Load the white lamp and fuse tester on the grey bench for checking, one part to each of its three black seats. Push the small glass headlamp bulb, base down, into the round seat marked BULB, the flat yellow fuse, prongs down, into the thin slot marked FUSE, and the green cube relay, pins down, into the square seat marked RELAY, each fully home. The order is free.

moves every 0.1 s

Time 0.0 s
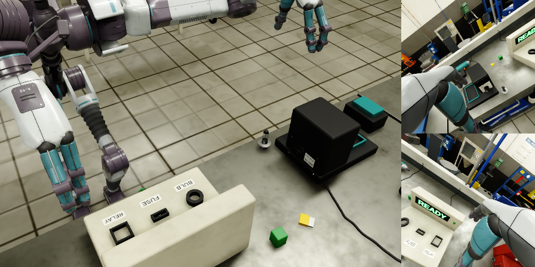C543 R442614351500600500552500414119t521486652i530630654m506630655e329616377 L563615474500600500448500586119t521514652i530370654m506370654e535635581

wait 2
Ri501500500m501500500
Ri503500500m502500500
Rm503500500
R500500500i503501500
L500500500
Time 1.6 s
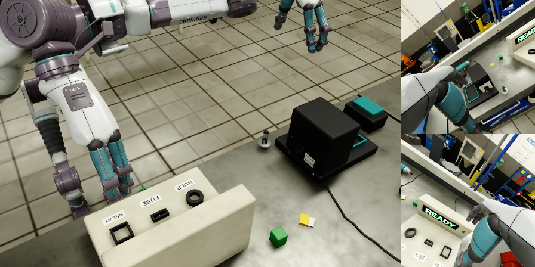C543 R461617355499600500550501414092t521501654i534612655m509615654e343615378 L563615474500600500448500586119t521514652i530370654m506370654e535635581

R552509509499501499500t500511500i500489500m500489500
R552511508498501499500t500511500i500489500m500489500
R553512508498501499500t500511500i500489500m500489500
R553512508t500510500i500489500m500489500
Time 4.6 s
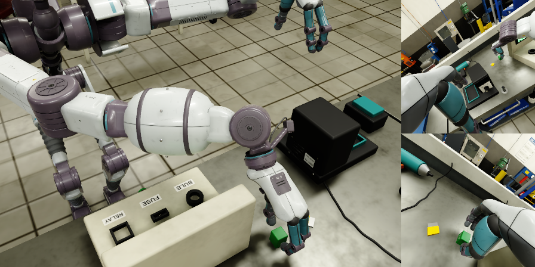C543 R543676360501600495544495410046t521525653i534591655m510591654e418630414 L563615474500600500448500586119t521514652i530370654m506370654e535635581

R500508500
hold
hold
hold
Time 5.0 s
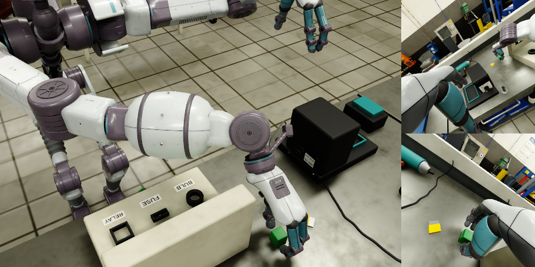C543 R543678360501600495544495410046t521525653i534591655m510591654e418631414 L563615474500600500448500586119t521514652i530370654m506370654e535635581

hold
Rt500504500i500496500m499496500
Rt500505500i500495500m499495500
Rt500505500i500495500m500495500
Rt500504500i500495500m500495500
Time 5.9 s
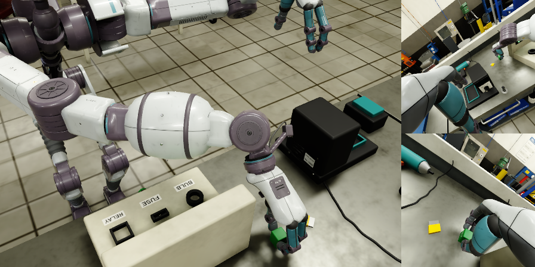C543 R543678360501600495544495410026t522534653i534580655m509580655e418631414 L563615474500600500448500586119t521514652i530370654m506370654e535635581

Rt500501500i500494500m500495500
Rt500502499i500499499m500499499
Rt500508498i499498499m500498499
Rt501513497i499497498m500497498
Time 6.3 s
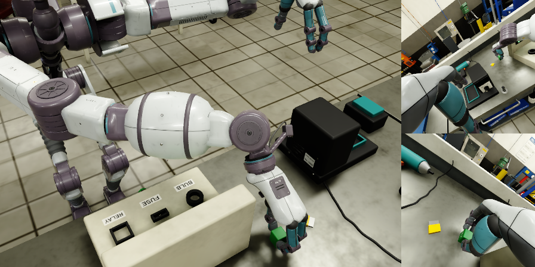C543 R543678360501600495544495410025t522534653i534579655m509579654e418631414 L563615474500600500448500586119t521514652i530370654m506370654e535635581

R500497500t501513497i499495499m500496498
R500491500i499494498m500495498
R500485500
R500481501
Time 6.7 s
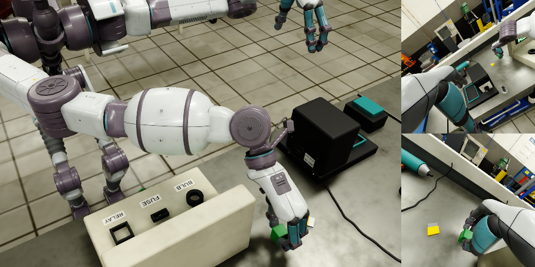C543 R543673360501600495544495410024t522535653i533579654m509579654e418629414 L563615474500600500448500586119t521514652i530370654m506370654e535635581

R500484501
R500492500
hold
hold
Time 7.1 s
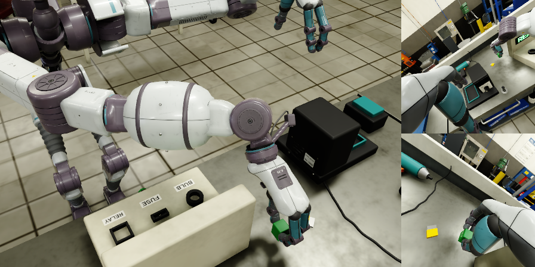C543 R543670360501600495544495410024t522535653i533579654m509579654e418627415 L563615474500600500448500586119t521514652i530370654m506370654e535635581

hold
R500492500
R499483500
R498469501
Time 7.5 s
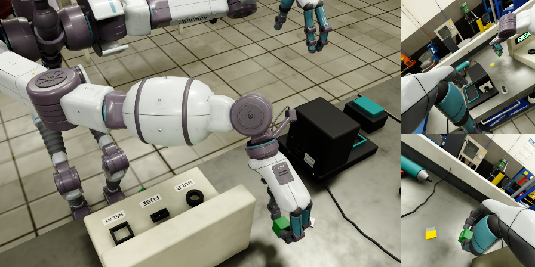C543 R543665360501600495544495410024t522535653i533579654m509579654e419625416 L563615474500600500448500586119t521514652i530370654m506370654e535635581

R496458502
R494450503
R491448503500499500500
R488449503
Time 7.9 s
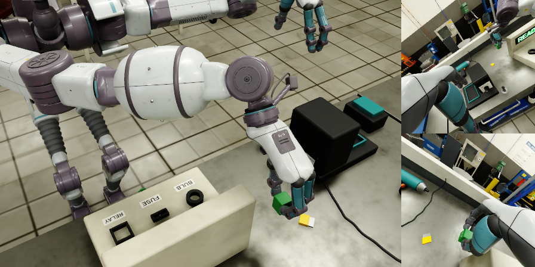C543 R540644361502600495545495411024t522535653i533579654m509579654e418615417 L563615474500600500448500586119t521514652i530370654m506370654e535635581

R484450503
R479452504500499501500
R474455504e475471487
R468459503501499500500
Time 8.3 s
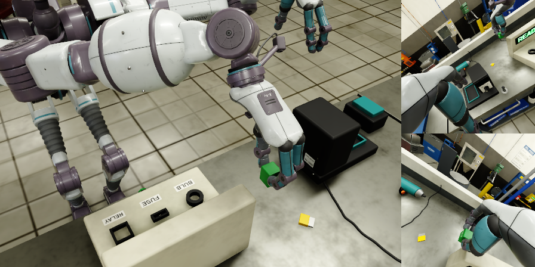C543 R530624363501600494546494411023t522535653i533579654m509579654e410603413 L563615474500600500448500586119t521514652i530370654m506370654e535635581

R463463502501499500500
R457471501e460488472
R454478499501499501500e456494471
R451486497e453496471
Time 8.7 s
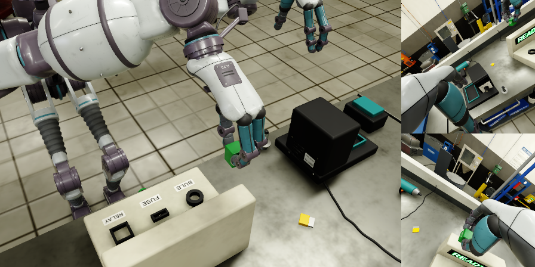C543 R512612363502600494547494412023t522535653i533579654m509579654e392597401 L563615474500600500448500586119t521514652i530370654m506370654e535635581

R449491496e450499472
R447499496502499501500
R448506495
R450515493501499501500
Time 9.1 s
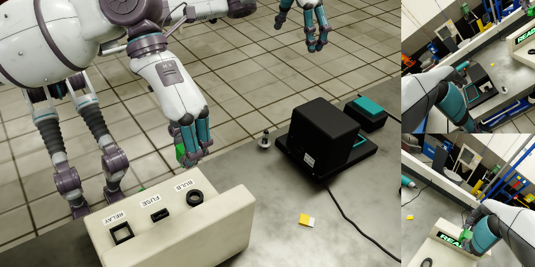C543 R490612361502600495548494413023t522535653i533579654m509579654e370598390 L562615474500600500448500586119t521514652i530370654m506370654e535635581

R452521492
R454527492
R457530492502499501500
R462536493
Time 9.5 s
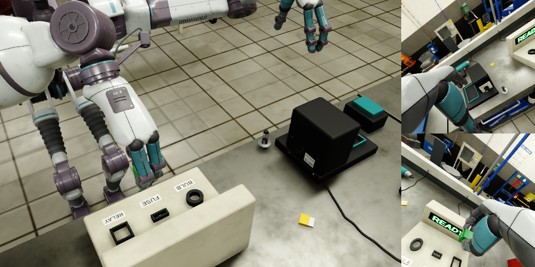C543 R470624358502600495549495413023t522535653i533579654m509579654e349605381 L562615474500600500448500586119t521514652i530370654m506370654e535635581

R467541493501499501500
R473546493
R478547494501499501500
R484544496
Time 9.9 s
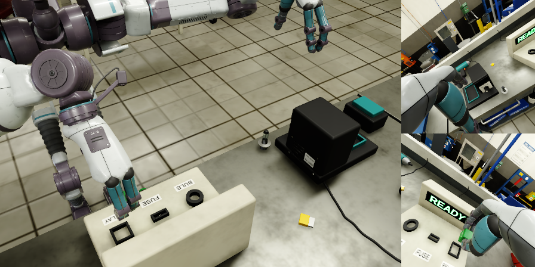C543 R459643356501600495551495414023t522535653i533579654m509579654e334616377 L562615474500600500448500586119t521514652i530370654m506370654e535635581

R489539497
R494532499
R497525500
R499515500
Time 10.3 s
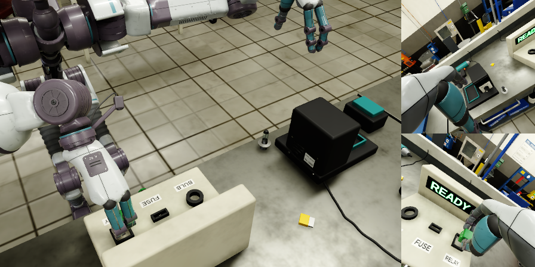C543 R457655356501600496551496414023t522535653i533579654m509579654e329623376 L563615474500600500448500586119t521514652i530370654m506370654e535635581

R500508500
R500503500
hold
hold
hold
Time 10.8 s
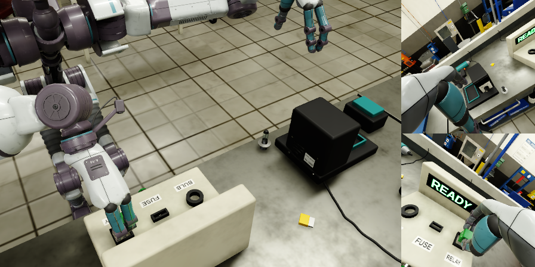C543 R457657356501600496551496414023t522535653i533579654m509579654e329624375 L563615474500600500448500586119t521514652i530370654m506370654e535635581

R500502499500499500500
R500505499
R499506500
R499506500
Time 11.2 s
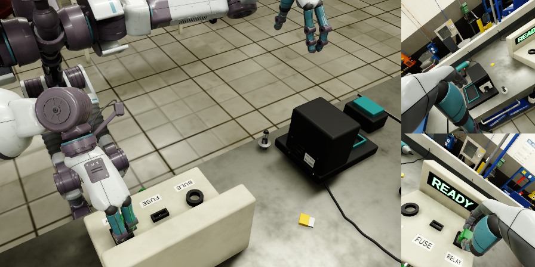C543 R457659356501600496551496414023t522535653i533579654m509579654e329625375 L563615474500600500448500586119t521514652i530370654m506370654e535635581

R500505500
R500504500501500500500
hold
hold
hold
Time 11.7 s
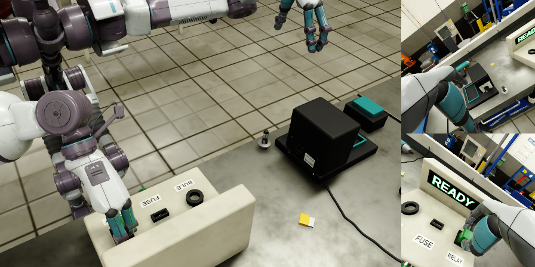C543 R457660355501600497551497414023t522535653i533579654m509579654e328626375 L563615474500600500448500586119t521514652i530370654m506370654e535635581

R501502500i500495499m499494498
R501504500499500500500
R500506500
R500506500
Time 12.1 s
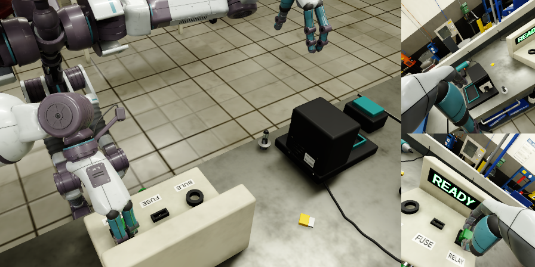C543 R457662355501600496551496414023t522535653i534579654m509579654e328627375 L563615474500600500448500586119t521514652i530370654m506370654e535635581

R500505500
R500503501
R500503501
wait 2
R500501500
R500500500t501508498i499496499m500496499
Rt500503500i500499500m500499500
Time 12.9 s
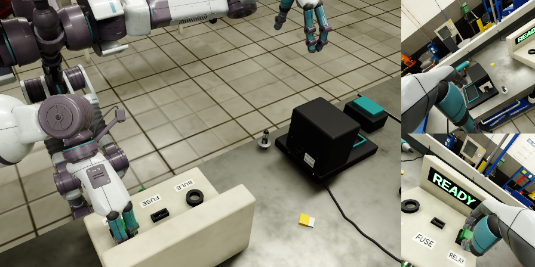C543 R457662356501600496551496414025t522534653i534579655m509579654e328627375 L563615474500600500448500586119t521514652i530370654m506370654e535635581

Rt500499500i500501500m500501500
hold
Rt500499500i500501500m500501500
Ri500501500m500501500
Rt500497500i500503500m500503500
Rt500494500i500507500m500507500
hold
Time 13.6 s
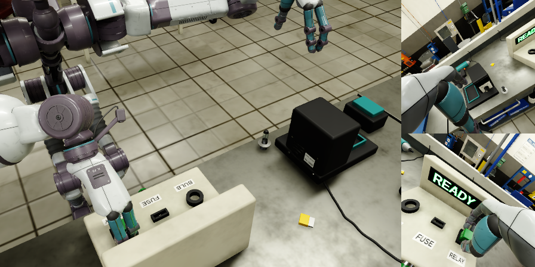C543 R457663356501600496551496414033t521531653i534583655m509584654e328627375 L563615474500600500448500586119t521514652i530370654m506370654e535635581

Rt500497500
hold
hold
R500499500
R500496500
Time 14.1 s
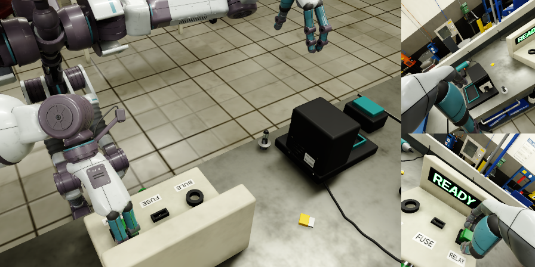C543 R457662356501600496551496414040t521528653i534588655m509588654e328627375 L563615474500600500448500586119t521514652i530370654m506370654e535635581

R500492501
R498483503
R496475506
R494470510
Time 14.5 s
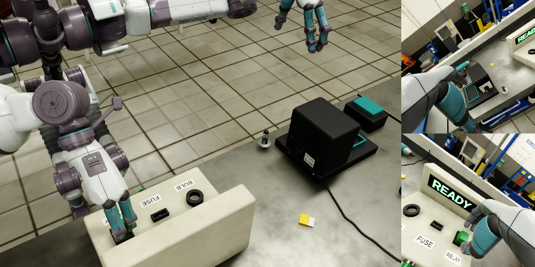C543 R456654357501600496551496414040t521528653i534588655m509588654e328624375 L563615474500600500448500586119t521514652i530370654m506370654e535635581

R493471512
R494478510
R497487506
R499494502
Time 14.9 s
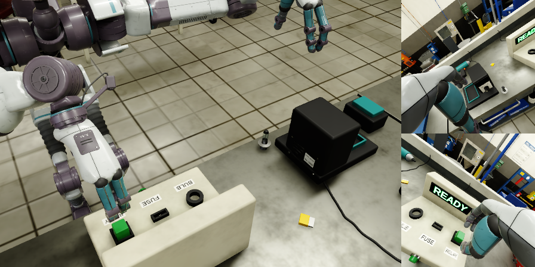C543 R454646361501600496551496414040t521528653i534588655m509588654e327619376 L562615474500600500448500586119t521514652i530370654m506370654e535635581

hold
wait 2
Rt500499500i499502500m500499500
Rt500491502i498513503m499489493
R500500500t500476502i494527502m498476474
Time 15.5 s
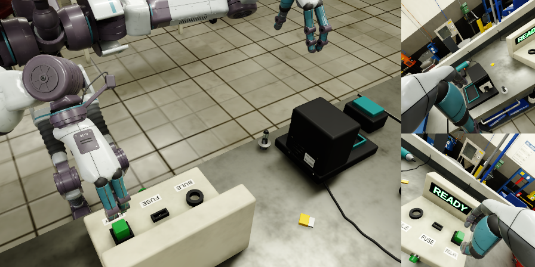C543 R453646361501600496551496414042t521526654i533591656m509585653e327619376 L563615474500600500448500586119t521514652i530370654m506370654e535635581

Rt501469500i492534499m499469452
Rt500469497i493528496m501480451
Rt500479497i493515496m501494471
Rm501498489
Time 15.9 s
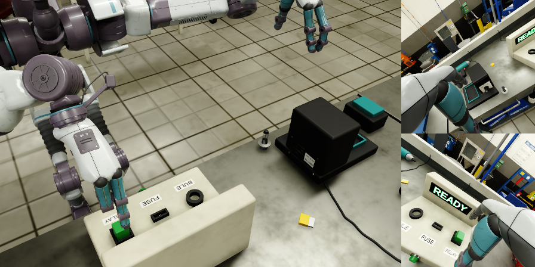C543 R453646361501600496551496414081t521490653i524627654m508555599e327619376 L563615474500600500448500586119t521514652i530370654m506370654e535635581

Ri497502499m500499494
hold
hold
hold
hold
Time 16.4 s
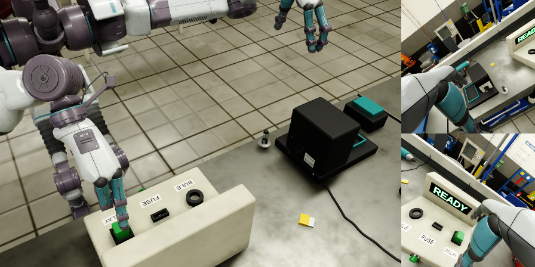C543 R453646361501600496551496414085t521486652i522629653m508554593e327619376 L563615474500600500448500586119t521514652i530370654m506370654e535635581

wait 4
R504500505500501499500t500508502i500497501e502497500
R509501511501503498500t500512502i500494502e507496501
R517502521502505496500t500514501i500491501
R525503530503508495500t500512500i500489501
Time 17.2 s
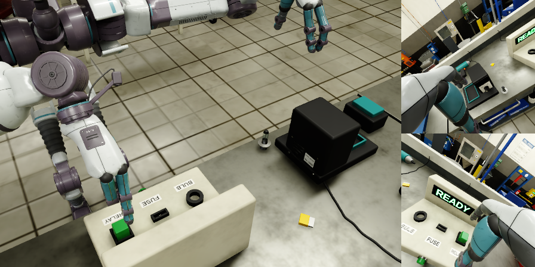C543 R457646366504600497547496412071t521498654i522623655m508554593e330618376 L562614474500600500448500586119t521514652i530370654m506370654e535635581

R533505535504510493500t500509500i500490500
R537506536504510493500t500509500i500490500
R539506534504510492500t500509499i500490500
R541506532503511492500t501510492i500489496
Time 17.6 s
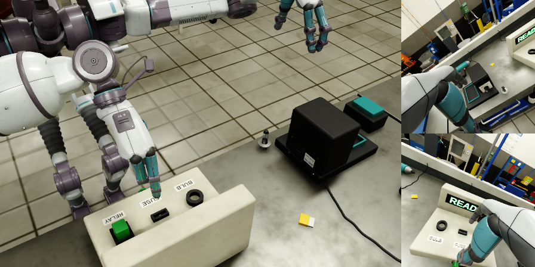C543 R473648381515599502533497406052t521509653i522609655m508554593e346619377 L563615474500600500448500586119t521514652i530370654m506370654e535635580

R543507530503510492500t502511486i501489490
R544508528502510492500t502509484i502490486
R546509524502511491500t501506488i502491485
R547510520502511491500t501505493i501497492
